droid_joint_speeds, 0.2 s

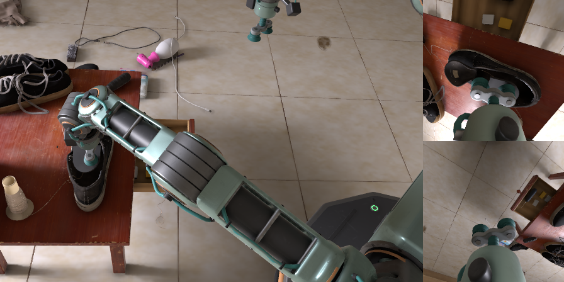R joints 146 -3 15 73 19 -72 -4, 615 -158 541, 0 0 -100, 0 100 0, 40. L joints 114 14 24 53 24 -50 21, 745 276 337, 20 -19 -96, -71 65 -27, 0. Torso joints 21. Camera 126 661 1208, 38 -54 -75, -74 -67 10

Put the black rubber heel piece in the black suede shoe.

[0.00, 0.00, 0.00, 0.01, 0.00, 0.00, 0.00, 0.00, -0.20, -0.06, -0.03, -0.08, -0.03, 0.09, 0.02, 1.00, 0.000]
